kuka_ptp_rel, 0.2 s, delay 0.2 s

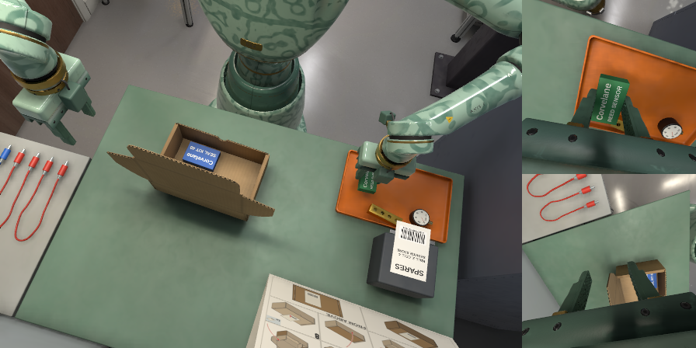R joints 96 36 -72 92 128 -128 8, 556 -195 1014, 10 0 -100, -100 0 -10, 56. L joints 99 80 -112 121 101 -83 73, 382 380 835, 1 0 -100, -11 99 0, 38. Torso joints 279. Base. Camera 741 188 1591, -34 -6 -94, -33 94 6

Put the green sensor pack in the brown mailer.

R: PTP_REL {A1 -0.31, A2 0.09, A3 0.10, A4 0.02, A5 -0.25, A6 0.14, A7 -0.21}
L: PTP_REL {A1 4.64, A2 -1.18, A3 -1.53, A4 1.49, A5 3.20, A6 -3.03, A7 3.04}
L: GRIP(28.2)
SET_torso({t1 1.3})
